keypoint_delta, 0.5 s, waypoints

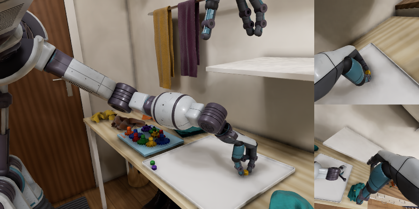R 183 -7 608, 0 100 0, 92 0 38, 119, tips 21 -14 152, 30 130 154, 6 130 155. L 291 493 785, 4 100 -7, -90 1 -43, 6, tips 21 -38 153, 24 -76 154, 9 -54 90. Camera 518, -2 26 96, 100 8 0

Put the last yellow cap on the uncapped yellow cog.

Rt500500500i500500500 L481462522505500503494500498t501494499i501505499m500500493
